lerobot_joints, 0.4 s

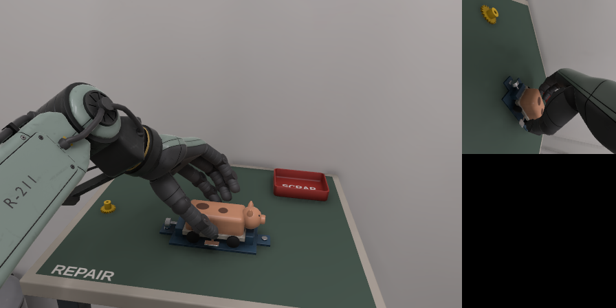R joints -4 -11 110 -37 -59 -6, 521 -100 850, 8 -64 -76, 100 8 3, 66, tips 19 14 149, 27 99 150, 5 99 150, -16 100 145. Torso joints 708. Camera 74 -191 1173, 89 14 -43, 18 -98 6
{"j1.pos": -4.3, "j2.pos": -10.9, "j3.pos": 110.3, "j4.pos": -37.0, "j5.pos": -58.7, "j6.pos": -5.7, "grip.pos": 57, "thumb_x.pos": 19.4, "thumb_y.pos": 14.1, "thumb_z.pos": 148.7, "index_x.pos": 27.1, "index_y.pos": 99.0, "index_z.pos": 150.0, "middle_x.pos": 5.3, "middle_y.pos": 98.6, "middle_z.pos": 149.9, "ring_x.pos": -16.1, "ring_y.pos": 99.6, "ring_z.pos": 145.4, "t1.pos": 707.9}

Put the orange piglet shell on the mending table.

{"j1.pos": -4.2, "j2.pos": -11.0, "j3.pos": 109.6, "j4.pos": -37.2, "j5.pos": -58.0, "j6.pos": -5.2, "grip.pos": 53, "thumb_x.pos": 19.4, "thumb_y.pos": 18.1, "thumb_z.pos": 148.7, "index_x.pos": 27.1, "index_y.pos": 96.0, "index_z.pos": 150.0, "middle_x.pos": 5.3, "middle_y.pos": 94.6, "middle_z.pos": 149.8, "ring_x.pos": -16.1, "ring_y.pos": 96.6, "ring_z.pos": 145.4, "t1.pos": 707.9}
